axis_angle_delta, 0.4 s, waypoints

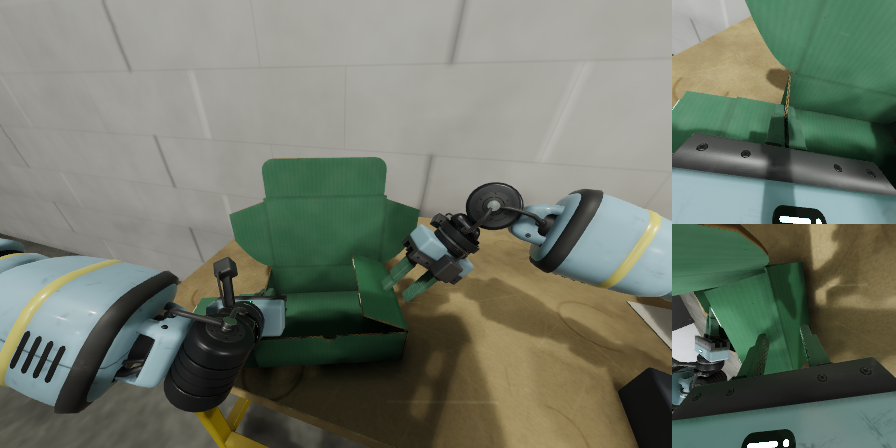R 552 -119 869, -3 58 -81, 5 -81 -58, 45. L 564 138 839, 87 1 -49, 2 -100 0, 2. Base. Camera 242 -1 1197, 86 0 -51, 0 -100 0

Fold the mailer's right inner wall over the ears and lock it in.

right position: 0.0 1.5 -1.3; rotation: -1.00 -0.04 0.02 13.7; gripper: 4.5
left position: 0.0 -0.3 -1.2; rotation: -0.15 0.83 -0.53 1.7; gripper: 0.0
base: 0.0 0.0 0.0
